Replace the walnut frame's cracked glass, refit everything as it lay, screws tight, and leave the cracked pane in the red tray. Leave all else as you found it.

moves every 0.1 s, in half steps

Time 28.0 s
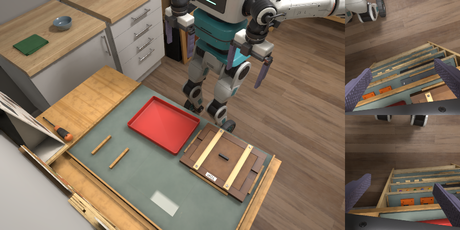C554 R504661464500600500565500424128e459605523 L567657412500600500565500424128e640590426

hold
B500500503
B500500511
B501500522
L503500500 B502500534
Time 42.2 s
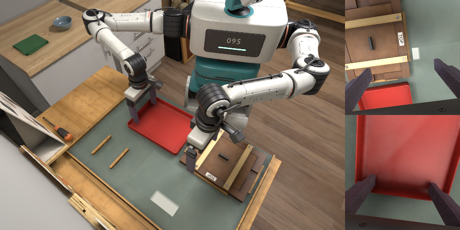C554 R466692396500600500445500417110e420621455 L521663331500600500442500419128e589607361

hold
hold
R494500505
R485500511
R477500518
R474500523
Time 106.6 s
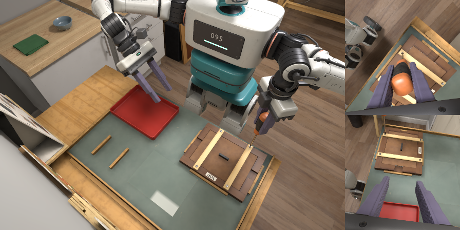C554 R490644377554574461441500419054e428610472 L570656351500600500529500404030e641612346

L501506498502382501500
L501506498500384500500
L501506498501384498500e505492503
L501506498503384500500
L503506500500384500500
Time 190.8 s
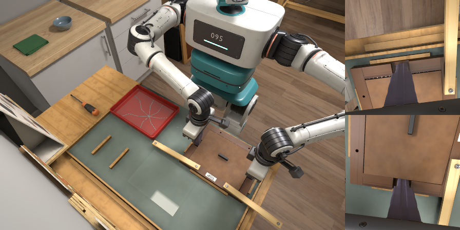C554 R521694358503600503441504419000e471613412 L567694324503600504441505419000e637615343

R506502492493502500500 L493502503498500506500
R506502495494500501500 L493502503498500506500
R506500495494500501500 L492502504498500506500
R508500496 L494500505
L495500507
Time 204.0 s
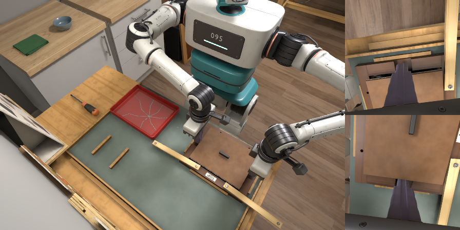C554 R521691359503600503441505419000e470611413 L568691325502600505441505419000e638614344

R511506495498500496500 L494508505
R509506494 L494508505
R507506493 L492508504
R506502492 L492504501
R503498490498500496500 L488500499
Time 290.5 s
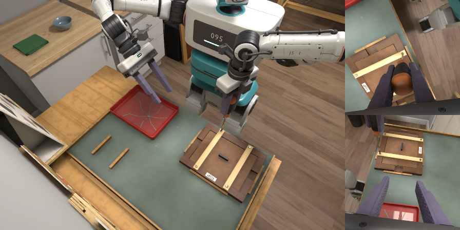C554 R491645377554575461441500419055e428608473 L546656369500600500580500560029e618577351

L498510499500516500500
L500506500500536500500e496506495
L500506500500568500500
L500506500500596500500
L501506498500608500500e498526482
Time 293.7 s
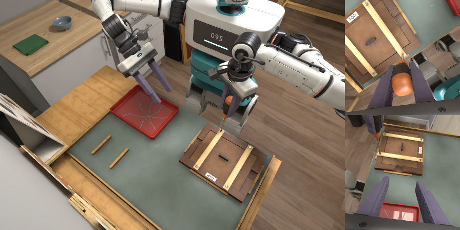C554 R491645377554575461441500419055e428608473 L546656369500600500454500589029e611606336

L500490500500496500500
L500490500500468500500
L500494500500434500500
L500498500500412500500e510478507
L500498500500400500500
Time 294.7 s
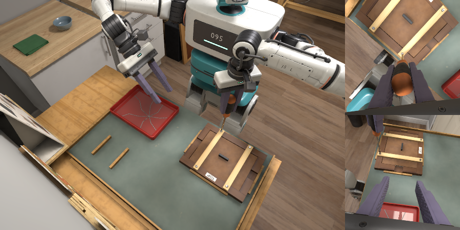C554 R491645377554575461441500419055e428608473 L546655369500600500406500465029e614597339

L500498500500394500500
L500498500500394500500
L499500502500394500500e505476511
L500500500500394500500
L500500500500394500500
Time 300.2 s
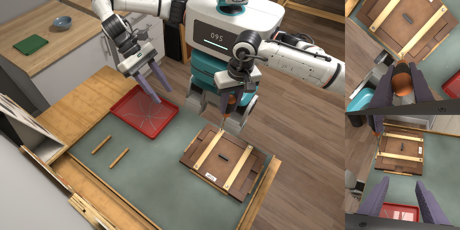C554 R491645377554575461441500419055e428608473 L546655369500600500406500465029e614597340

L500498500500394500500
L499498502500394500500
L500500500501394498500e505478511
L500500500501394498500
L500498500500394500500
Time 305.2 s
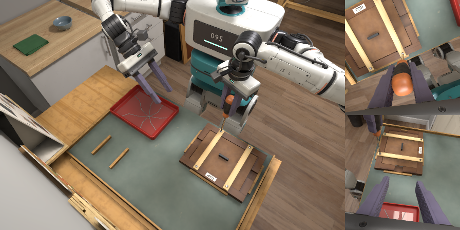C554 R491645377554575461441500419055e428608473 L546655369500600500433500575029e613602337

L500500500500400500500
L500500500500396500500e506478509
L500500500500394500500
L500500500501394498500e505476511
L499500502501394498500
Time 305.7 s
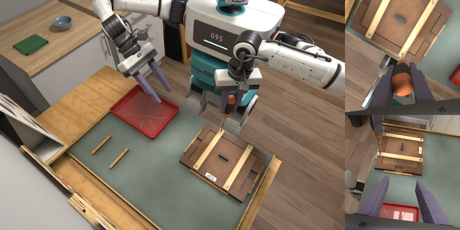C554 R491645377554575461441500419055e428608473 L546655369500600500401500485029e614596340

L499498502500394500500
L500498500500394500500e507478510
L501500498500394500500
L500500500500394500500
L499500502500394500500e504476512
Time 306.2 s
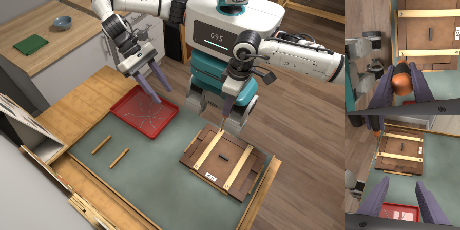C554 R491645377554575461441500419055e428608473 L546655369500600500461500408029e616591342

L499500502500394500500
L500500500500394500500
L500500500500394500500e504476515
L501500498501394498500
L500498500500394500500e504474518
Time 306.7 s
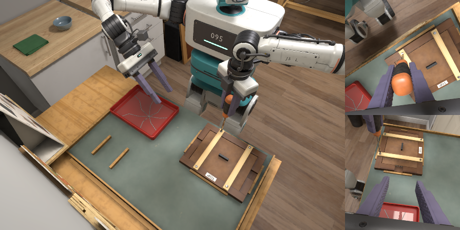C554 R491645377554575461441500419055e428608473 L546655369500600500558500419029e617584346

L500498500500394500500
L500498500502394501500e504476518
L498500499500394500500
L500500500500394500500e502472521
L500500500500396500500
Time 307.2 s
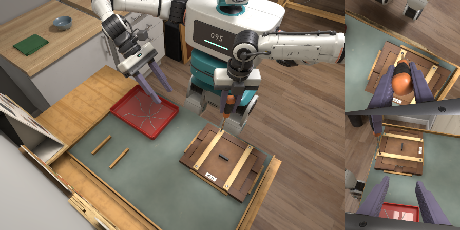C554 R491645377554575461441500419055e428608473 L545655369500600500600500507029e618577351

L500500500500404500500
L500506500500440500500
L500510500499482502500e501494506
L501512498499516502500e500502500
L500508500500540500500
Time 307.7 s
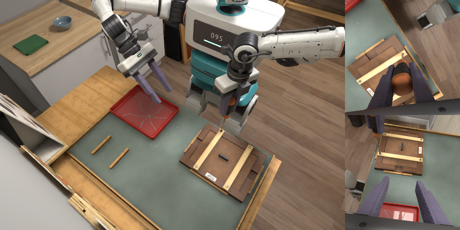C554 R491645377554575461441500419055e428608473 L546657369500600500589500546029e618574354

L500508500500572500500
L500508500500602500500
L501508498500616500500e497532476
L501508498500618500500e497528480
L500508500500618500500e497528480
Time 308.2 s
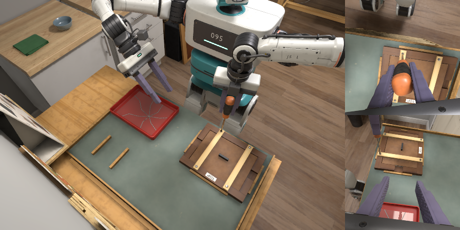C554 R491645377554575461441500419055e428608473 L545657369500600500591500458029e617581348

L500508500500618500500e495530479
L501508498500618500500e497530480
L501508498500618500500e497528483
L501508498500618500500e496528485
L501508498500618500500e494528484
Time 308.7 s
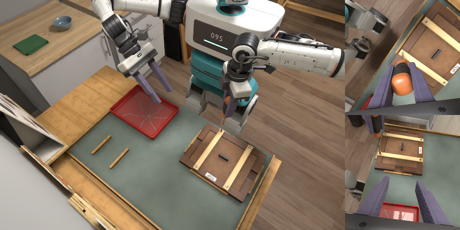C554 R491645377554575461441500419055e428608473 L545657369500600500503500400029e616588344

L501508498499618502500e496528485
L503508500499618502500e494526488
L501508498499618502500e494526488
L501508498500618500500e494526488
L501508498500618500500e494526488
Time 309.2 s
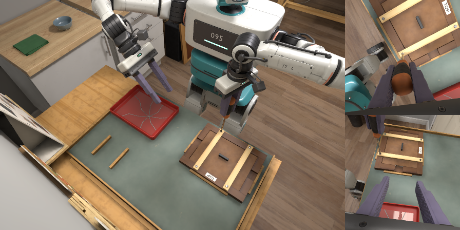C554 R491645377554575461441500419055e428608473 L546657369500600500417500444029e615594340

L501508498499618502500e495526489
L501508498499618502500e497526490
L500508497500618500500e494524491
L500508497500618500500e494524491
L501508498499614502500e496524492
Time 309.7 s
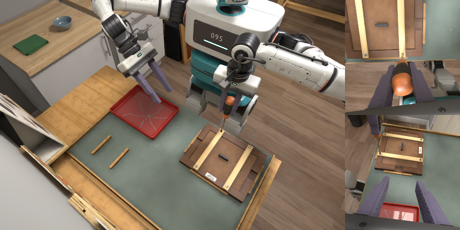C554 R491645377554575461441500419055e428608473 L546657369501600500419500558029e613600338

L501508498499588502500e497520493
L500508497500556500500e496516495
L500508497500528500500e500510497
hold
hold
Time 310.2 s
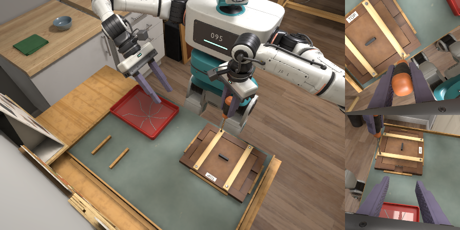C554 R491645377554575461441500419055e428608473 L546657369500600500454500589029e612603337

L500508500500504500500
L500506500
L500498500
L501492498500494500500
L501490498500464500500
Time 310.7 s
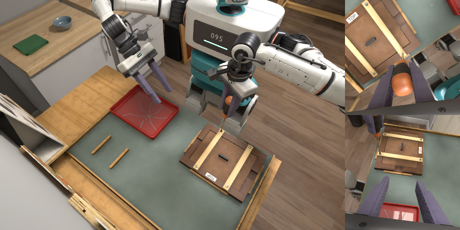C554 R491645377554575461441500419055e428608473 L546656369500600500454500589029e612603337

L500492500500434500500
L500498500500412500500e510480507
L500500500500400500500
L500498503500396500500
L499500502500394500500e506478509
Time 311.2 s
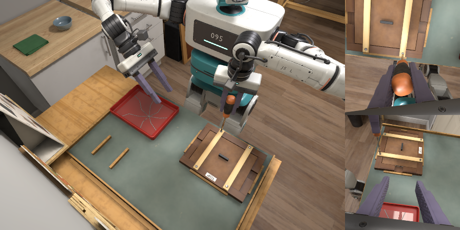C554 R491645377554575461441500419055e428608473 L546655369500600500403500525029e614598339

L500500500500394500500
L500500500500394500500
L500500500500394500500e506476512
L500500500500394500500
L499498502500394500500
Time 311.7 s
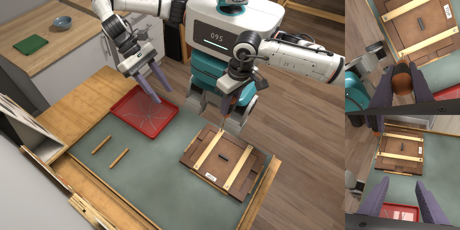C554 R491645377554575461441500419055e428608473 L546656369500600500428500431029e616592342

L500498500501394498500e504476512
L500500500501394498500
L500500500500394500500
L498500499500396500500e504476515
L500500500500396500500
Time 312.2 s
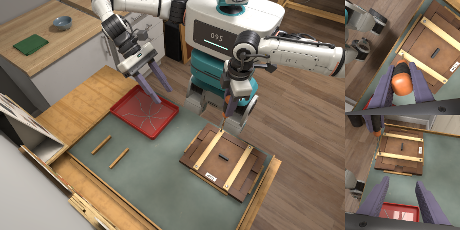C554 R491645377554575461441500419055e428608473 L546656369500600500521500402029e617586345

L500498500500394500500
L500498500500394500500e503474517
L500500500500394500500
L500500500500394500500e503474520
L500500500500394500500
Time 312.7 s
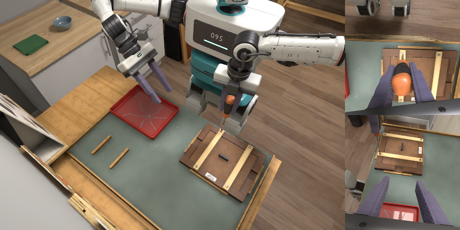C554 R491645377554575461441500419055e428608473 L546656369500600500590500457029e618579350

L500498500500394500500e503472524
L501498498500394500500
L500500500500402500500e501488508
L498506499500440500500
L500512500500484500500
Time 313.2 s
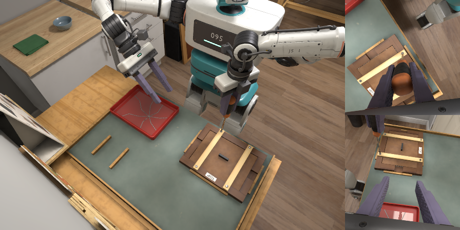C554 R491645377554575461441500419055e428608473 L545656369500600500587500550029e617574354

L500512500500516500500
L500508500500540500500
L500508500500572500500
L500508500500602500500
L501508498500616500500e501532478
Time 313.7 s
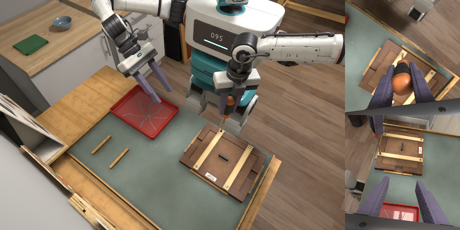C554 R491645377554575461441500419055e428608473 L545657369500600500600500501029e617579349

L501508498500618500500e501530481
L501508498500618500500e498530479
L501508498500618500500e497528480
L501508498500618500500e496528482
L503508500500618500500e496528485
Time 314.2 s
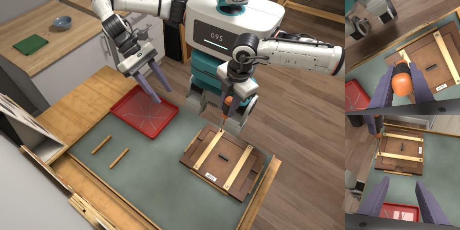C554 R491645377554575461441500419055e428608473 L545657369500600500545500411029e617587345

L502508501497618500500e495526487
L501508498497618500500e493526485
L501508498500618500500e493526485
L501508498500618500500e495526487
L501508498500618500500e495524489
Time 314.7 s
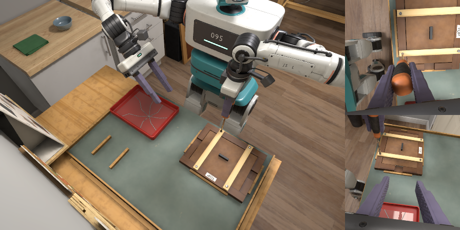C554 R491645377554575461441500419055e428608473 L546657369500600500449500414029e615593341

L501508498500618500500e497516493
L501508498499618502500e496516495
L501508498499618502500e496520492
L501508498499618502500e494524491
L500508497500618500500e494524491
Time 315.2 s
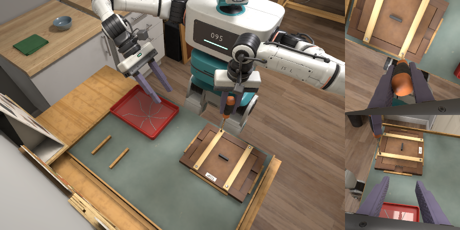C554 R491645377554575461441500419055e428608473 L546657369500600500402500518029e614598339

L500508497500618500500e494524491
L501508498499612502500e496524492
L501508498499586502500e497520493
L501508498500556500500e498514496
L498508499500528500500
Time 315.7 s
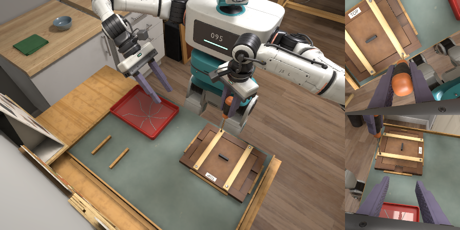C554 R491645377554575461441500419055e428608473 L546657369500600500451500587029e613602337

L500508500500510500500
hold
hold
L500508500500504500500
L500506500
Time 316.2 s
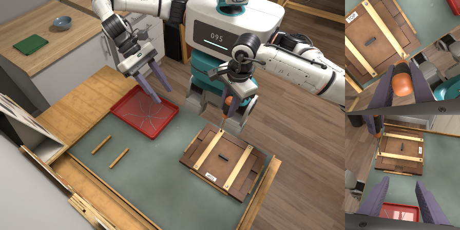C554 R491645377554575461441500419055e428608473 L546657369500600500454500589029e612602337

L500498500
L500492500500492500500
L500490500500464500500
L500492500500436500500
L500496500500414500500e509476509
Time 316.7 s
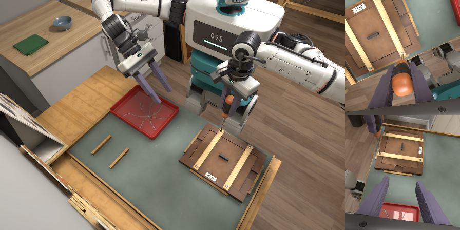C554 R491645377554575461441500419055e428608473 L546656369500600500433500575029e613601338

L500500500500400500500
L500500500500394500500
L500500500500394500500
L500500500500394500500e507476510
L500498500498394499500
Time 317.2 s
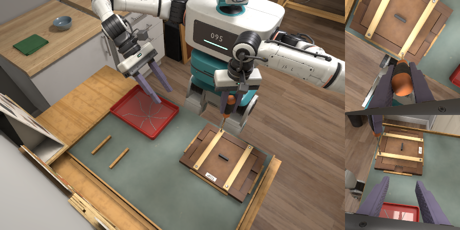C554 R491645377554575461441500419055e428608473 L546656369500600500401500485029e615595340

L499498502500394500500
L500500500500394500500e506480512
L500500500500394500500
L500498500500394500500e505476513
L499500502500394500500
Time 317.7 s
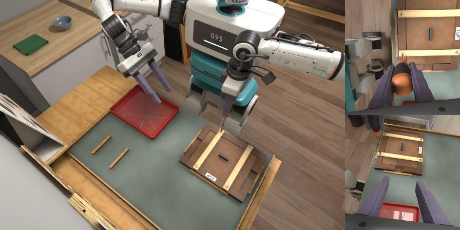C554 R491645377554575461441500419055e428608473 L546655369500600500461500408029e616589343

L500500500500394500500
L500500500500396500500e505476513
L500500500500394500500
L500500500500394500500e504474518
L498500499502394501500
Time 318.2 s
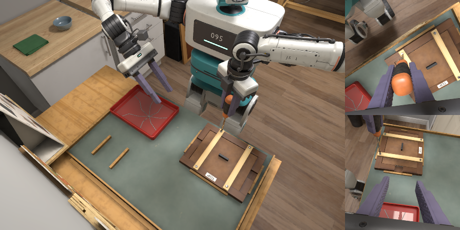C554 R491645377554575461441500419055e428608473 L546656369500600500558500418029e617583347

L498498499502394501500
L500498500500394500500e502472521
L500500500500394500500
L500500500500394500500e501470523
L501500498500396500500e501480516
